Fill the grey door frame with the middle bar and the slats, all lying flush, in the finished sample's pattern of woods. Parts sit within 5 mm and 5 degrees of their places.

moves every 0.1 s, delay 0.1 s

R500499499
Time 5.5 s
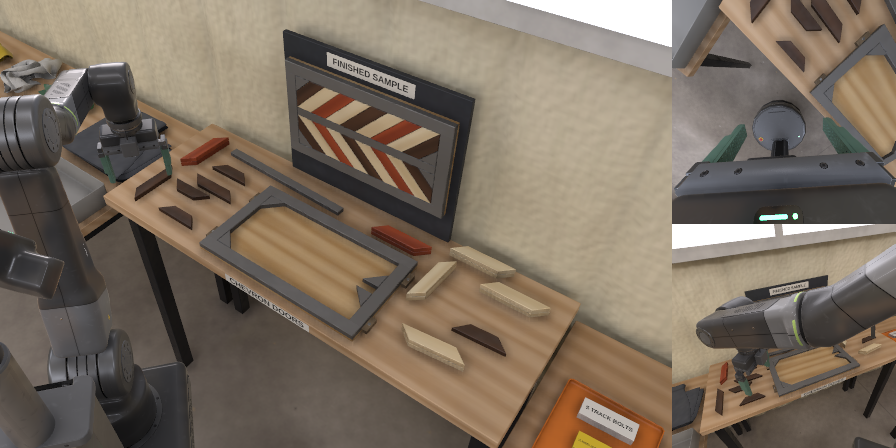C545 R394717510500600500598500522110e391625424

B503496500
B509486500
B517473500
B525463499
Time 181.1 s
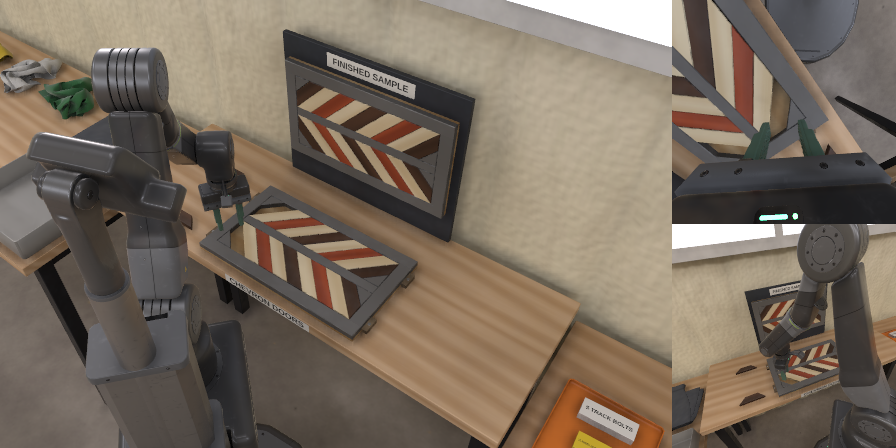C545 R435762519501600500407501463039e420629465

R461499524500481501500
R461500524500481500500
R462501524500482500500
R465502521500484501500
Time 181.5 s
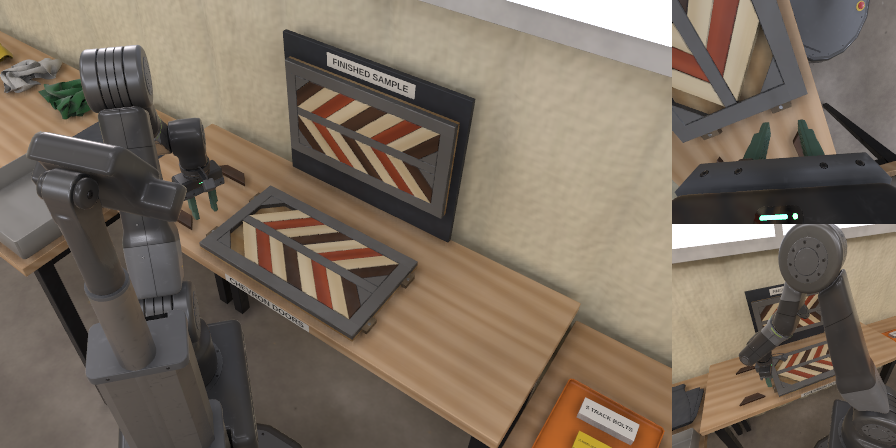C545 R417762529501600500421500438039e412632471

R470505519501486501500
R476509515501489501500
R483513510500492500500
R491512505500495500500
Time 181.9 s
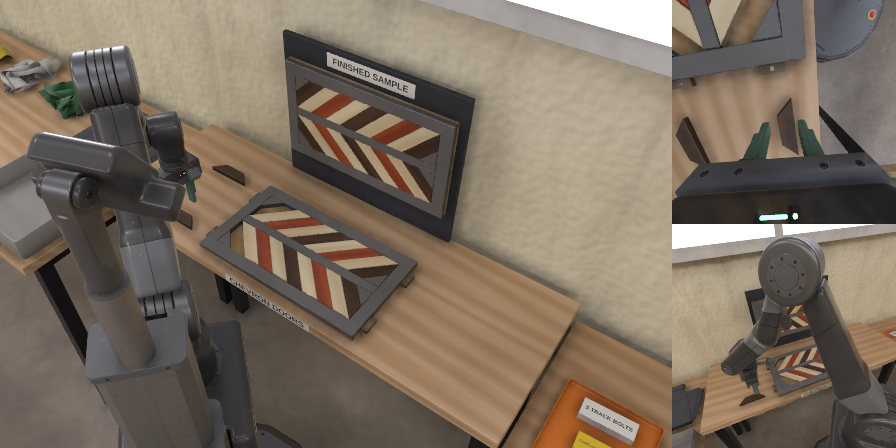C545 R404765538500600500436500423039e406636477

R497509501
R500506499
R501504499
hold
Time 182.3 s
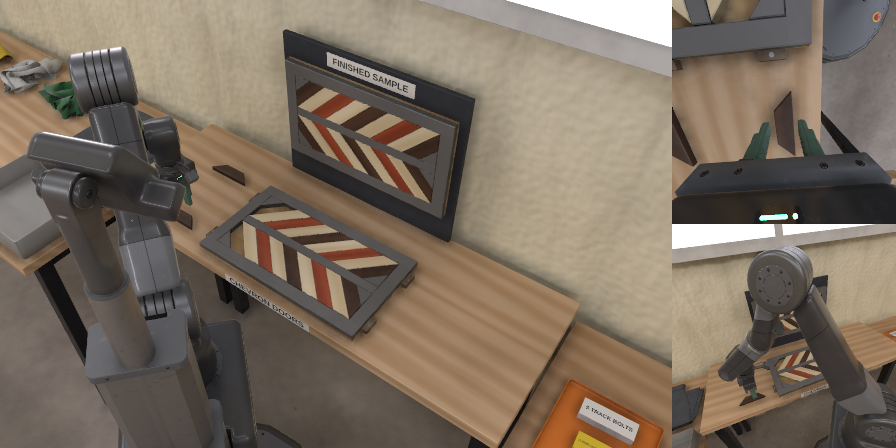C545 R401769539500600500440500420039e403639481

hold
hold
hold
R500504499
R500508499
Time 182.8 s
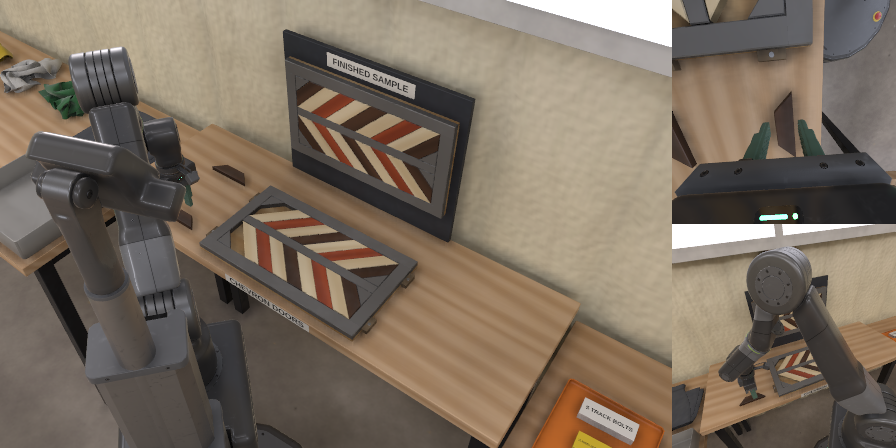C545 R402770539500600500440500420039e403639481

R500512499
R500514499
R500512499
R500508499
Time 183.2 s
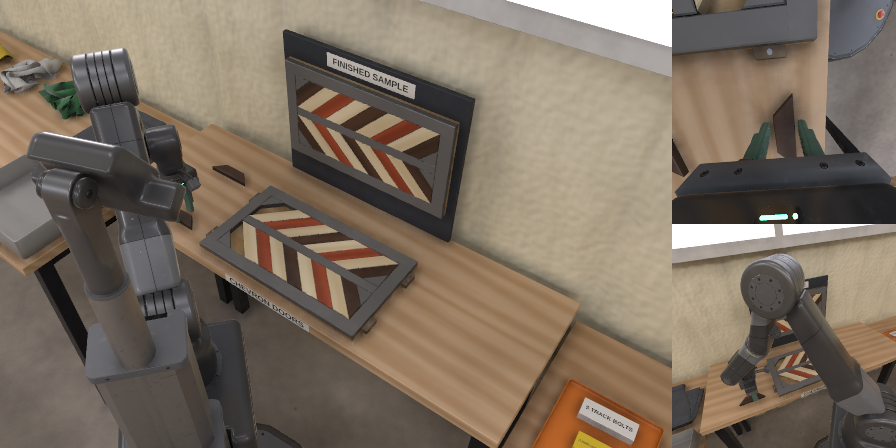C545 R401775539500600500440500420039e402641485

hold
hold
R501499499500500500481
hold
hold
